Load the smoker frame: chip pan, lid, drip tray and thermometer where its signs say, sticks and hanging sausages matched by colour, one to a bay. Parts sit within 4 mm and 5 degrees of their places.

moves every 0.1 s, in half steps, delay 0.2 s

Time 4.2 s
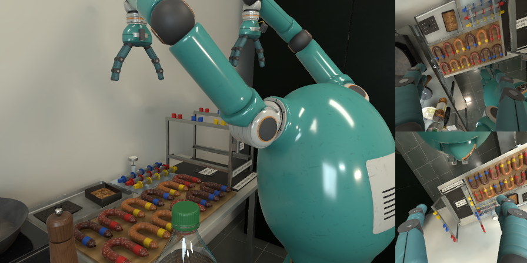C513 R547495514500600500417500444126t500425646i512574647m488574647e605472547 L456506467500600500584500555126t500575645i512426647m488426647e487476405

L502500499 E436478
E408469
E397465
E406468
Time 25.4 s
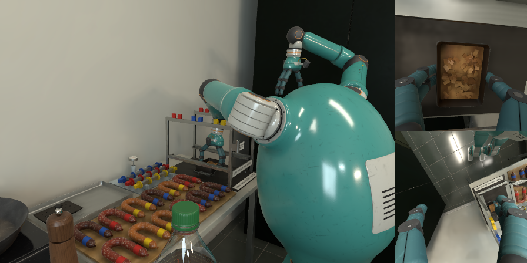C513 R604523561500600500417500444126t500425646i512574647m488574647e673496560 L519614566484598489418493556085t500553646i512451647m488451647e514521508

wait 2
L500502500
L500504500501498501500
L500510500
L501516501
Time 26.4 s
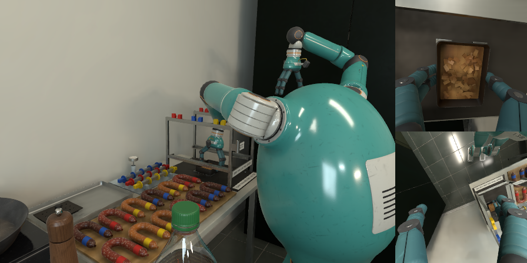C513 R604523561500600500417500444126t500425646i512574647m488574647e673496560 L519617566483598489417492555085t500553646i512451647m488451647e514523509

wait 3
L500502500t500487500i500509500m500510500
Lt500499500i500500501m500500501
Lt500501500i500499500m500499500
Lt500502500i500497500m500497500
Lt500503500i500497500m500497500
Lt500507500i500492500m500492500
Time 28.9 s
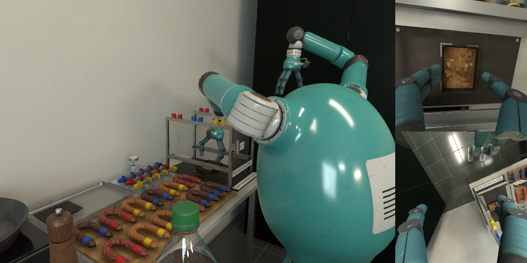C513 R604523561500600500417500444126t500425646i512574647m488574647e673496560 L519603566483598490417492555075t500548646i512458647m488454647e513514507

L497422497t500492500i500505500
L497410494499498499500t500489500i500503500e502446483
L491402486t500496500i500505499m500505500
L484396479t500498500i500501500m500503500
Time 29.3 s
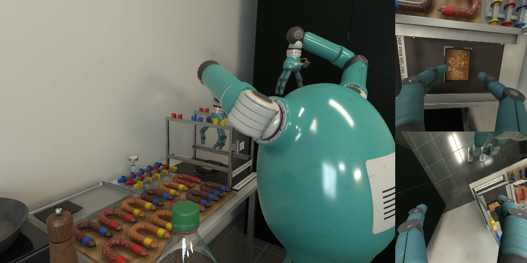C513 R604523561500600500417500444126t500425646i512574647m488574647e673496560 L518587566483598490417492556064t500539646i512468647m488449647e512504504

L478394471t500497500m500510500
L471398464t500496500i500499500m500511500
L463404457499504501500m500511500
L456414450497510500500m500512500
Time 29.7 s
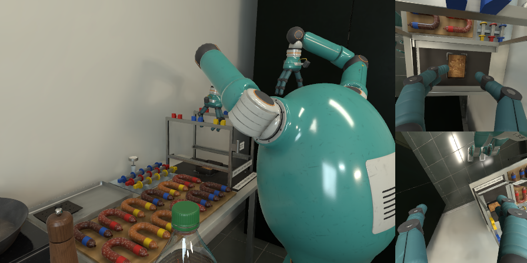C513 R604523561500600500417500444126t500425646i512574647m488574647e673496560 L514564561483598490417492555055t500534646i512470647m488456647e510491497

L446432438497514497500t500492498i500506499m500504499
L433452428497518497500t500499500i500499500m500503500
L424476426497520500500t500501500i500499500m500503500e440474424
L419498426497520500500e441484422
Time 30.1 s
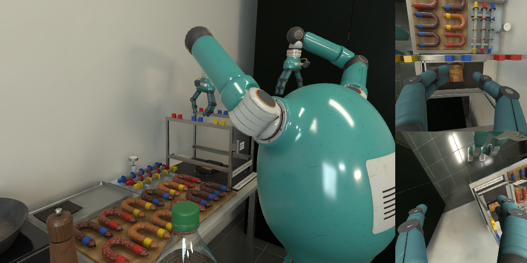C513 R604523561500600500417500444126t500425646i512574647m488574647e673496560 L504547549483598490422493562042t500529645i512472646m488467647e501479484

L414514428496520499500e441496425
L413524432496518499500
L413530435497518497500
L413536437497518497500
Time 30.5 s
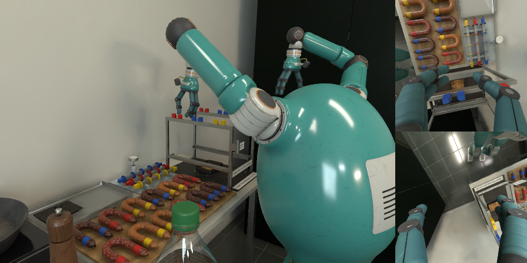C513 R604523561500600500417500444126t500425646i512574647m488574647e673496560 L486547533482598491432494574045t500531645i512470646m488469647e488475467

L413538440497518500500
L413540440497516500500
L415542439499516499500
L413542440499516499500
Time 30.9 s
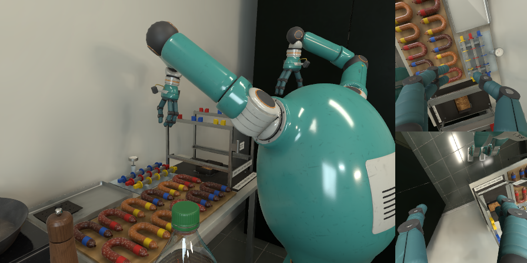C513 R604523561500600500417500444126t500425646i512574647m488574647e673496560 L467555519482598492443496582045t500531645i512470646m488469647e476480452

L413542440497516500500
L412542442497516500500
L416542443499516499500e472546448
L416544443499516499500e474548448
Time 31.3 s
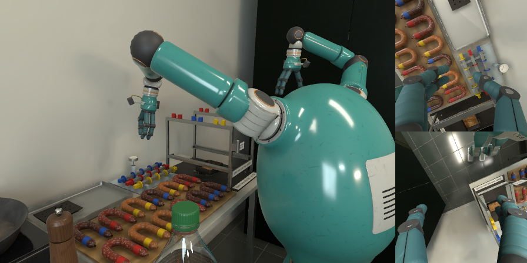C513 R604523561500600500417500444126t500425646i512574647m488574647e673496560 L448564506483598494453497588045t500531645i512470646m488469647e468488439

L413544440499518499500
L415542442499518499500
L415544442497516500500
L413544443497516500500
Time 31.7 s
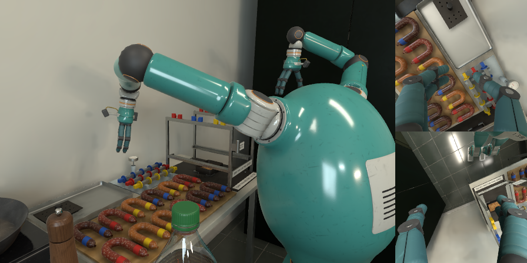C513 R604523561500600500417500444126t500425646i512574647m488574647e673496560 L429573494483598495465498594045t500531645i512470646m488469647e463497429

L413542443499514499500
L415542442500510500500
L415542442e490526505
L416542443e489526517
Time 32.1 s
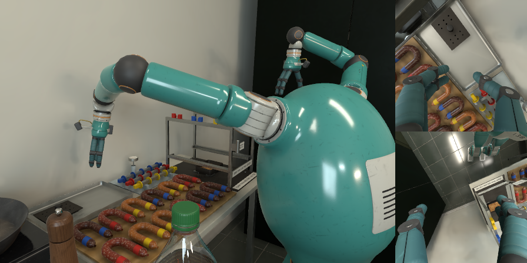C513 R604523561500600500417500444126t500425646i512574647m488574647e673496560 L410582481484599496475500597045t500531645i512470646m488469647e461504424

L418540447
L425538451
L444528463
L464518477
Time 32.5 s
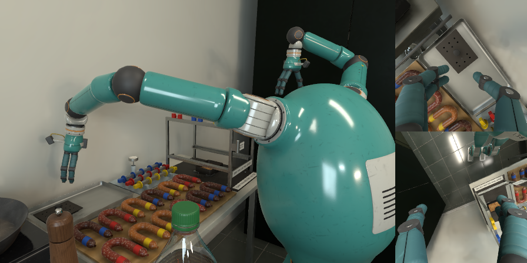C513 R604523561500600500417500444126t500425646i512574647m488574647e673496560 L392592469483599496476500597045t500531645i512470646m488469647e458510427

L483508489
hold
hold
hold
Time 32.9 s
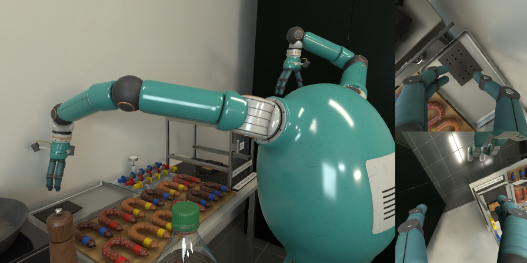C513 R604523561500600500417500444126t500425646i512574647m488574647e673496560 L385595464483598497476499597045t500531645i512470646m488469647e457516431

hold
L500510500499500499500
L500522500
L499542501
L496556499
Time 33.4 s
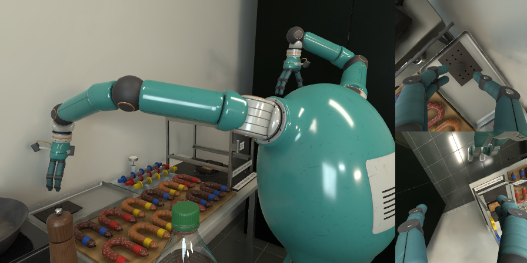C513 R604523561500600500417500444126t500425646i512574647m488574647e672496560 L385596464483599496476500597045t500531645i512470646m488469647e457517431

L497562500
L497556500
L499548501
L500538500
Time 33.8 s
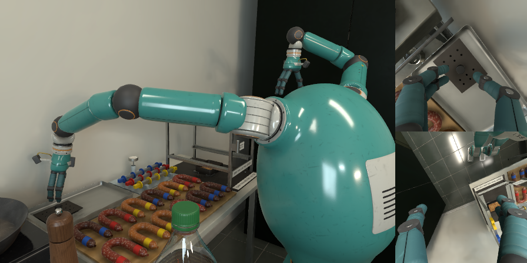C513 R604523561500600500417500444126t500425646i512574647m488574647e672496560 L385607464484599496476500597045t500531645i512470646m488469647e456523434

L500526500
L500514500
L500506500
hold
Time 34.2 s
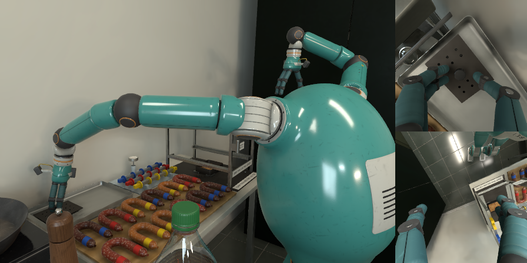C513 R604523561500600500417500444126t500425646i512574647m488574647e673496560 L385616464484599496476500597045t500531645i512470646m488469647e456529436

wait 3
Lt500495500i500505500m500505500
hold
Lm500505500
Lt500495500i500504500m500505500
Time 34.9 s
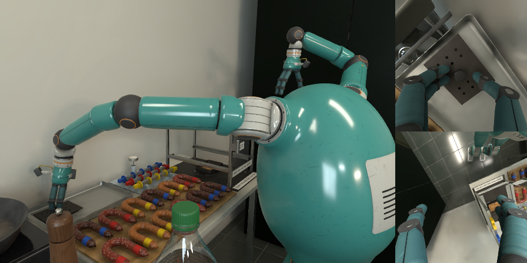C513 R604523561500600500417500444126t500425646i512574647m488574647e673496560 L385616464484599496476500597041t500529645i512472646m488471647e456529436

Li500504500m500505500
Lt500496500i500504500m500505500
Lt500496500i500504500m500505500
Lt500496500i500504500m500505500
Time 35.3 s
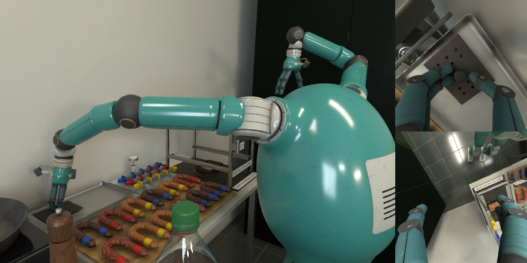C513 R604523561500600500417500444126t500425646i512574647m488574647e673496560 L385616464484599496476500597030t500524645i512477646m488477647e456529436

Lt500496500i500504500m500505500
Lt500496500i500504500m500505500
Lt500496500i500504500m500505500
Lt500496500i500504500m500505500
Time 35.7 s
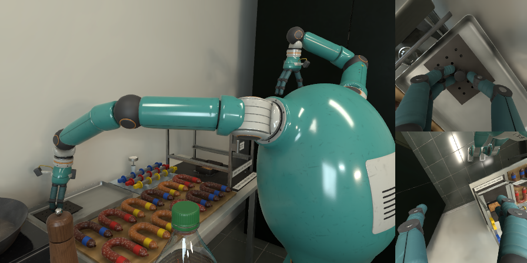C513 R604523561500600500417500444126t500425646i512574647m488574647e673496560 L385616464484599496476500597020t500519645i512481646m488483647e456529436

Lt500501500i500504500m500501499
Lt500501500i500504500m500500499
Lt500495498i500502499m500505498
Lt500486495i500507497m500510497
Lt500485495m500511497
Lt500486494i500509496m500511496
L500494500t500486494i500510496m500512496
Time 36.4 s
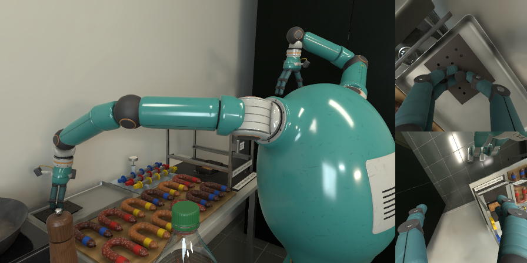C513 R604523561500600500417500444126t500425646i512574647m488574647e673496560 L385616464484599496476500597013t500516645i512486646m488487646e456529436

L500486500t500486494i500511496
L500468500t500485494m500512495
L500450500
L506430503t500484492i500512495m500513494
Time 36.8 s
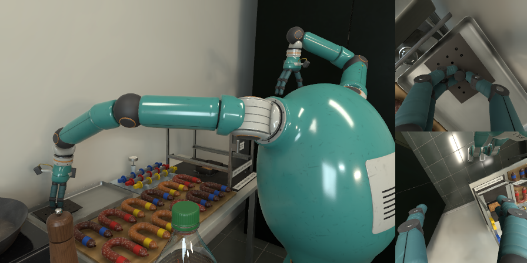C513 R604523561500600500417500444126t500425646i512574647m488574647e672496560 L385614464484599496476500597012t500515645i512485646m488487646e456528436

L516418509t500482491i500514494m500515493e507440481
L529416522t500481491i500515494m500516493
L546418538
L561426549
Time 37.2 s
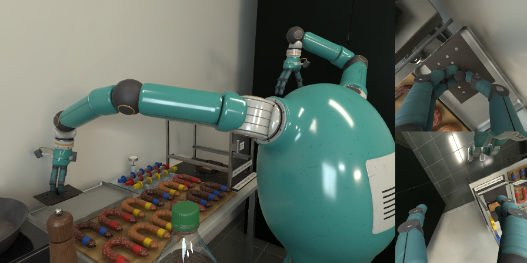C513 R604523561500600500417500444126t500425646i512574647m488574647e673496560 L387599466483599496476500597011t500514645i512486646m488488646e457519432

L568434556
L571442559
L572444560
L575446563
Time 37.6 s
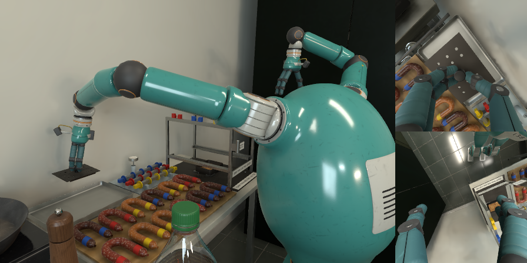C513 R604523561500600500417500444126t500425646i512574647m488574647e672496560 L400583477483598496477500597011t500514645i512486646m488488646e459507427

L575448563e509468514
L577450564e511468521
Re504496496 L577450564e514470526
L578456566500500500500e512472536
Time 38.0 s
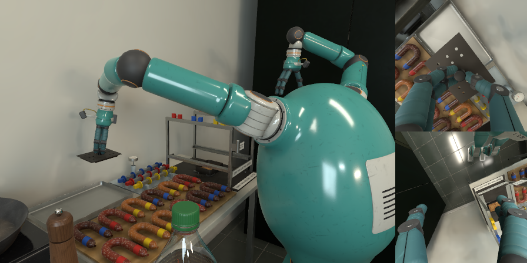C513 R604523561500600500417500444126t500425646i512574647m488574647e673496560 L416571491483598496477500597011t500514645i512486646m488488646e462500428

L577454564
L577448564
L578452563
L578454566
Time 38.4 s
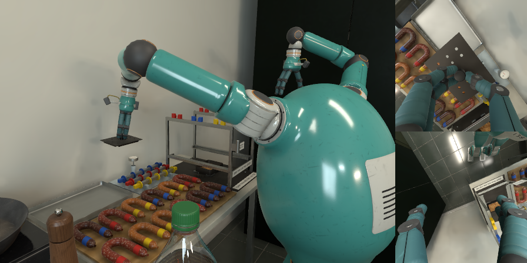C513 R604523561500600500417500444126t500425646i512574647m488574647e673495559 L433561504483598496477500597011t500514645i512486646m488488646e464494435

L580454567e526472552
L578454566e531468557
L578456566e534472557
L578458566501502499500e536476558
